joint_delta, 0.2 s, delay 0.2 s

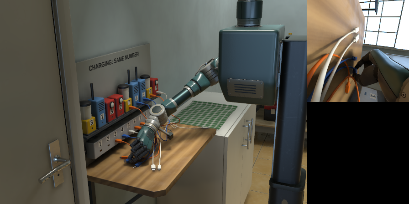R joints 52 42 -92 91 131 -23 -147, 487 13 22, 60 47 -64, -61 79 0, 3, tips 15 34 124, 17 60 126, 7 44 64, -10 41 57, -22 41 52. Torso joints 823. Base. Camera -146 1043 625, 43 -85 -29, -90 -44 -3

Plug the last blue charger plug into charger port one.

R670471276600485788723497t501510497i500485495m500501499r499501498l500501499 B500500500
